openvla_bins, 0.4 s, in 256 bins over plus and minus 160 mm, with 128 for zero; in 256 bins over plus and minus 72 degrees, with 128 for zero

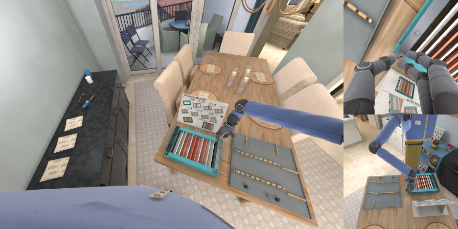R 418 191 972, 1 65 76, -98 15 -11, 14, tips 0 -24 176, 15 25 178, -15 1 175. Base. Camera 976, -1 -65 -76

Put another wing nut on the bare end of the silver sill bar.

128 133 129 127 128 129 0 128 128 128 128 127 128 128 128 128 128 128 128
